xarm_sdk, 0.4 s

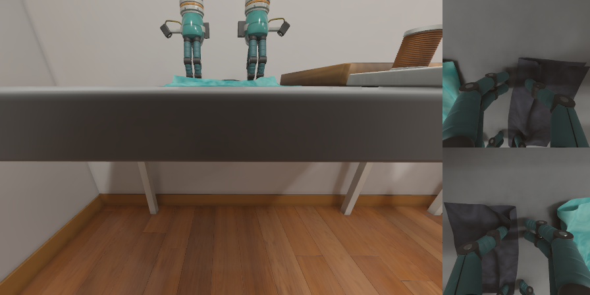R 640 -88 18, -2 -1 -100, -100 -1 2, 27, tips 0 -24 146, 12 21 147, -12 20 147. L 651 74 17, -2 -1 -100, 100 0 -2, 26, tips 0 23 146, 12 -20 146, -12 -20 147. Base. Head 0 23. Camera 176 0 3, 92 0 -39, 0 -100 0
right.set_servo_cartesian([640.1, -88.4, 17.7, 178.6, -0.4, -89.2])
right.set_gripper_position(182)
right.move_thumb(0.0, -23.8, 145.9)
right.move_index(11.5, 20.5, 146.6)
right.move_middle(-11.5, 20.0, 146.9)
left.set_servo_cartesian([651.3, 73.7, 17.3, -178.9, 0.4, 89.9])
left.set_gripper_position(178)
left.move_thumb(0.0, 23.1, 145.7)
left.move_index(11.5, -20.4, 146.4)
left.move_middle(-11.5, -20.2, 146.6)
base.move(0.0, 0.0, 0.0)
head.move(0.1, 22.9)

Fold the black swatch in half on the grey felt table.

right.set_servo_cartesian([635.4, -88.2, 15.9, 178.8, -0.3, -89.7])
right.set_gripper_position(69)
right.move_thumb(0.0, -14.3, 145.2)
right.move_index(11.5, 12.7, 146.6)
right.move_middle(-11.5, 10.6, 146.0)
left.set_servo_cartesian([646.0, 74.4, 15.5, -178.9, 0.4, 90.4])
left.set_gripper_position(74)
left.move_thumb(0.0, 14.4, 145.9)
left.move_index(11.5, -12.6, 146.5)
left.move_middle(-11.5, -12.4, 146.6)
base.move(-0.1, -0.2, 0.0)
